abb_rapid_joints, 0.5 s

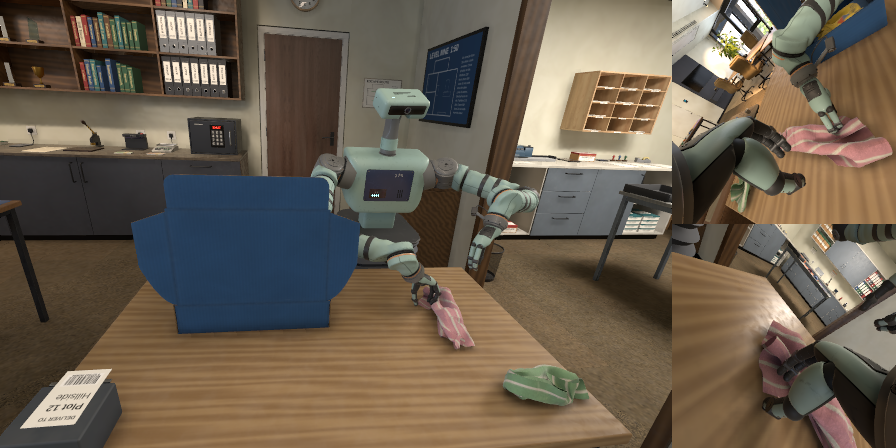R joints 68 27 -56 74 115 -75 -32, 509 25 17, -2 6 -100, -17 98 6, 34, tips 13 16 104, 17 62 105, 4 63 105. L joints 65 64 -45 109 100 -75 27, 525 159 152, 0 0 -100, -65 76 0, 33, tips 12 -16 105, 18 -61 105, 3 -62 105. Torso joints 210. Base. Camera 1302 -373 566, -93 14 -35, 13 99 5
T_ROB_R: MoveAbsJ [68.1,27.4,-56.2,73.9,114.7,-75.3,-32.1], vmax, fine, tool0;
T_ROB_R: g_MoveTo 33.6;
T_ROB_R: Set_thumb [12.8,16.2,104.1];
T_ROB_R: Set_index [17.4,62.1,105.4];
T_ROB_R: Set_middle [3.7,62.7,104.9];
T_ROB_L: MoveAbsJ [64.8,63.8,-44.9,108.8,100.1,-74.6,27.1], vmax, fine, tool0;
T_ROB_L: g_MoveTo 32.8;
T_ROB_L: Set_thumb [12.3,-16.4,104.6];
T_ROB_L: Set_index [17.6,-61.4,105.1];
T_ROB_L: Set_middle [3.4,-62.0,105.3];
Set_torso [209.9];
Set_base [0.0,0.0,0.0];

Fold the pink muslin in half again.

T_ROB_R: MoveAbsJ [67.6,27.9,-57.0,76.8,111.7,-73.0,-28.4], vmax, fine, tool0;
T_ROB_R: g_MoveTo 34.0;
T_ROB_R: Set_thumb [13.0,16.3,104.1];
T_ROB_R: Set_index [17.5,63.0,104.7];
T_ROB_R: Set_middle [3.8,62.8,104.9];
T_ROB_L: g_MoveTo 33.0;
T_ROB_L: Set_thumb [12.3,-16.3,104.4];
T_ROB_L: Set_index [17.6,-61.9,105.4];
T_ROB_L: Set_middle [3.5,-61.8,104.5];
Set_base [0.0,-0.1,0.0];
